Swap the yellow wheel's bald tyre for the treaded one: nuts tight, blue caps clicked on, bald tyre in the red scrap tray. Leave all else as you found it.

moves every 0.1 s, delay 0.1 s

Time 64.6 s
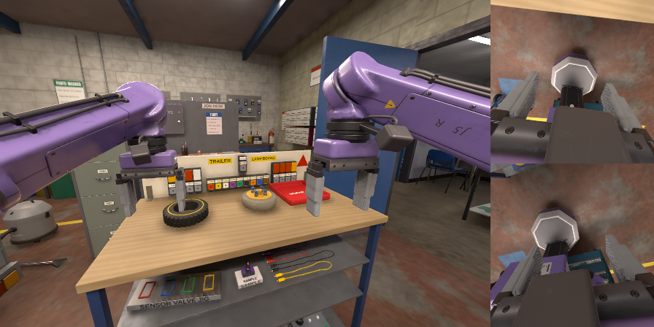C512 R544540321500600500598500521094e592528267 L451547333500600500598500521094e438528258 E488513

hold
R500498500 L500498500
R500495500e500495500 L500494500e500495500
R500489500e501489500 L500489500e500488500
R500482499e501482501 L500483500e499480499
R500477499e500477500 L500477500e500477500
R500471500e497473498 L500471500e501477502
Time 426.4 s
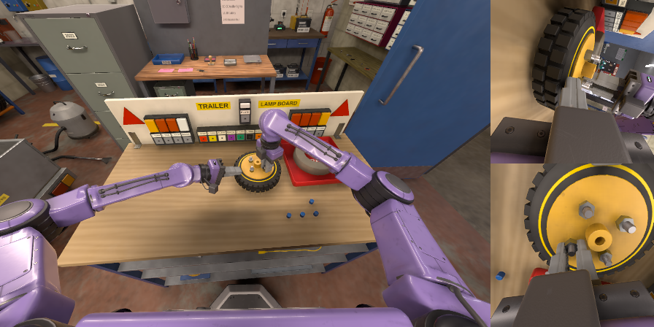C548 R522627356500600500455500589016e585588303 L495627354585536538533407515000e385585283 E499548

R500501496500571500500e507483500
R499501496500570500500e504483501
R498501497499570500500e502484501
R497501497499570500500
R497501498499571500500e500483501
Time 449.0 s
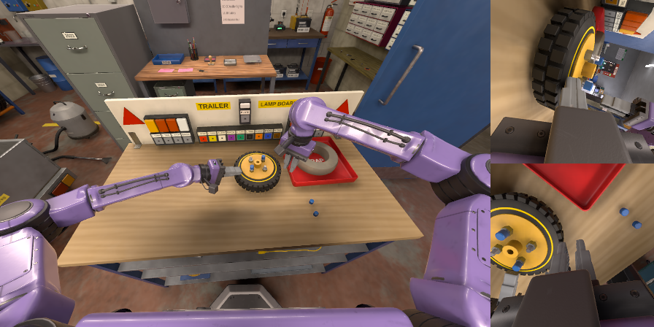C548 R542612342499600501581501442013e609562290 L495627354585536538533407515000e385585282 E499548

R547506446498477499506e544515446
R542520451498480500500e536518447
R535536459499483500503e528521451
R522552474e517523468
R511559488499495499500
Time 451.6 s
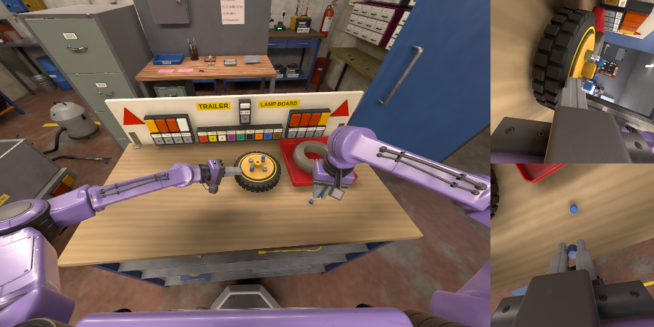C548 R558615321500600500599500485015e625568271 L495627354585536539533407515000e385585283 E499548

R443498553501472500500e448501557
R442501553501472501500
R442502553501472501500
R447503548501475501500
R456506540501479500500e449510527
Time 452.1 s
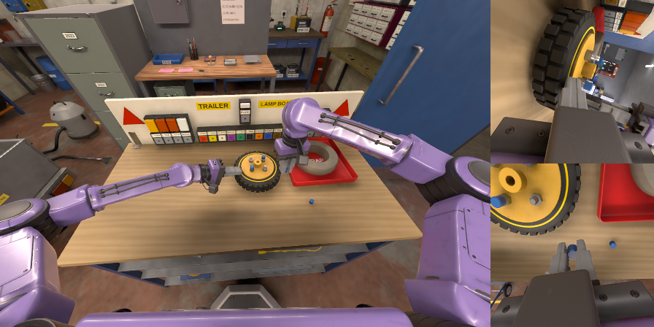C548 R533612344500600499596500527015e601566296 L496627354585536539533407515000e385585283 E499548

R470513529501485500500
R483520517
R493522508
R498519503
R500514502
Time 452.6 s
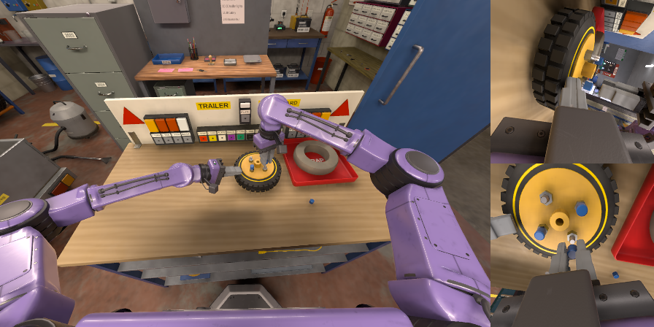C548 R520617355501600500588500547015e586570304 L496626354585536539533407515000e385585282 E499548

R500512501
R501509501
hold
hold
hold
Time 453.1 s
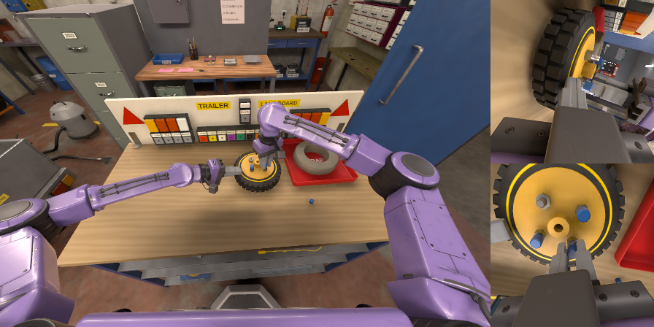C548 R520621355501600500588499547015e586572304 L495626354585536539533407515000e385585283 E499548

hold
R500504501e501507500
R500507501e500508500
R500509501
R500509501
R500511501
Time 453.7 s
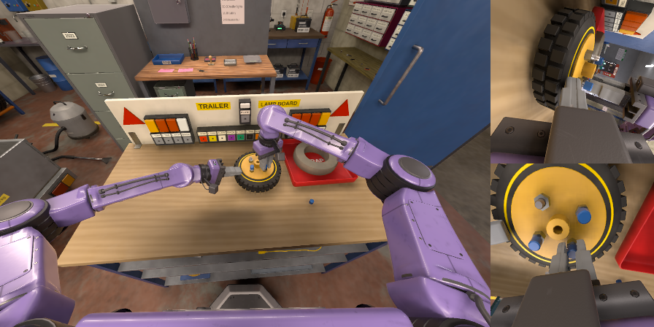C548 R520623355500600500588500547015e586575304 L495627354585536539533407515000e385585283 E499548

R500514501
hold
hold
R500510501
R500506501
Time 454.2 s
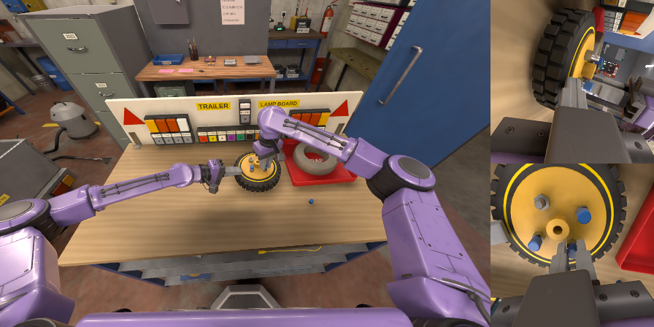C547 R520624356500600501588499547015e586575305 L495627354585536539533407515000e386585283 E499548

R500502501
R500498501
hold
hold
hold
R500497501500500500511
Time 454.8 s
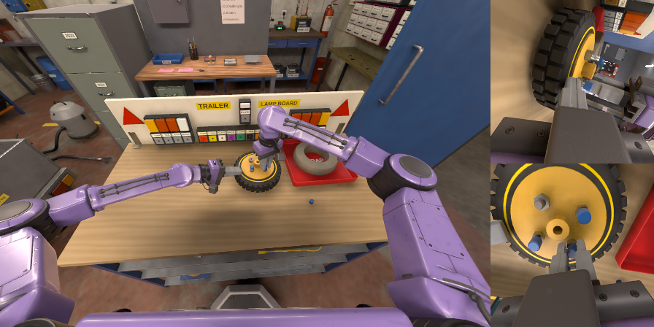C548 R520623355500600500588500547015e586574304 L495627354585536539533407515000e385585282 E499548

hold
R500498501
hold
R500496501
R500487501
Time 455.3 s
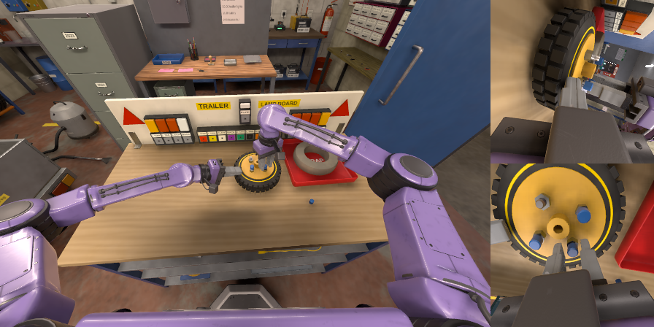C548 R520623355500600500588500547026e586574304 L496627354585536539533407515000e385585283 E499548

R503477499e502491499
R509473495
R523477487
R539486477
R553496468e555499470
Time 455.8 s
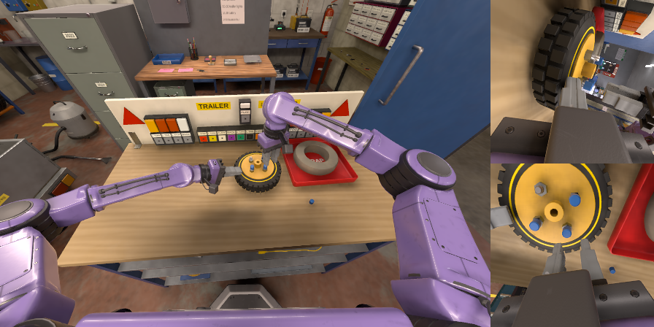C548 R525613352500600501588499547026e590569303 L496627354585536539533407515000e386585282 E499548

R559500463e558505463
R561502461e556506457
R561503461e552505452
R557512463499500500503e546509450
R550528468
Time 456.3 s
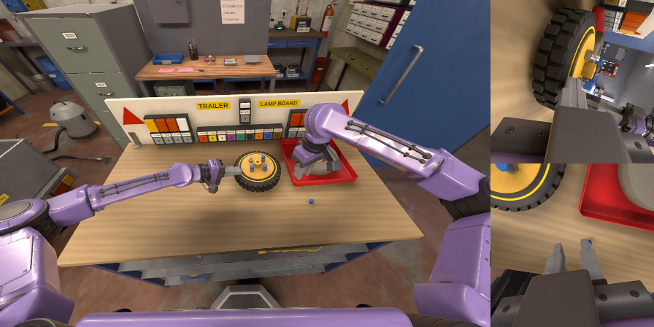C548 R549612337500600501588499547026e615570286 L495626354585536538533407515000e385585282 E499548

R537546476
R521558487
R508557495
R502546500
R500533501e499514500
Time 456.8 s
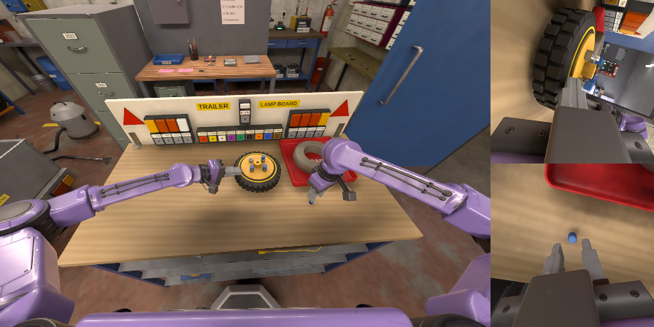C548 R564634327500600500588500547029e626577270 L495627354585536538533407515000e385586282 E499548

R500524501
R500516501
R500508501
hold
hold
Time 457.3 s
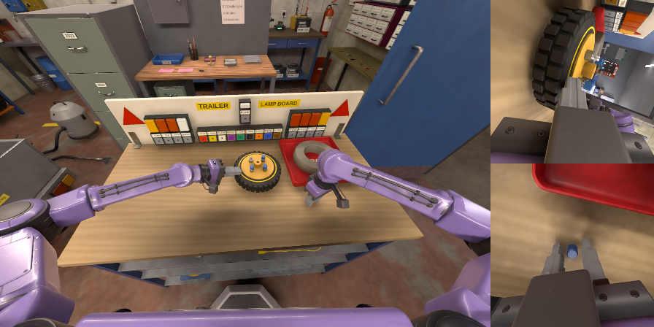C548 R564642327500600500588500547029e626581270 L495627354585536538533407515000e385585282 E499548

hold
R500500501500500500471
hold
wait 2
R500499501
R500488501
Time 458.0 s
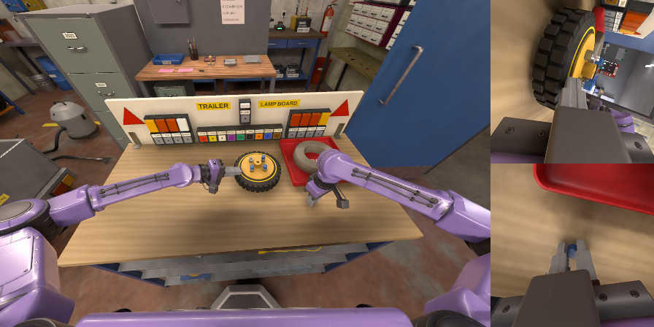C548 R564642327500600500588500547015e626581270 L495627354585536538533407515000e385585282 E499548

R500474501
R500454502
R497441504499500500500
R485439512e488479520
R471446521e477482535
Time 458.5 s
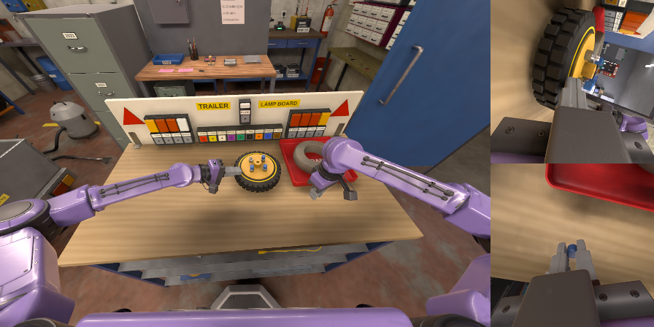C548 R564627327500600501588500547015e626576271 L495627354585536538533407515000e385585283 E499548

R455465532
R445482539
R440495543e449495550
R439499544
R439502544
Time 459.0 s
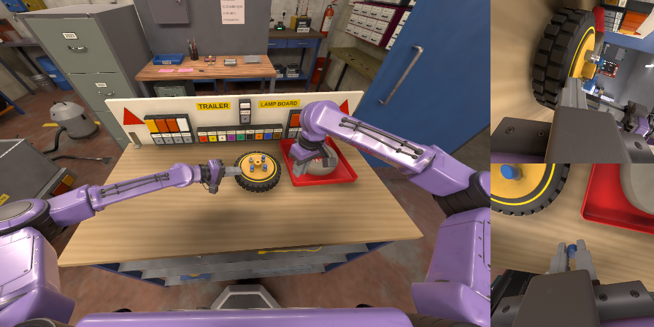C548 R545612341500600499588500547015e610569290 L496627354585536539533407515000e386585283 E499548

R439502544e435499535
R439502544e431501529
R441502543e429503522
R451506537e437503514
R463510528e448506509
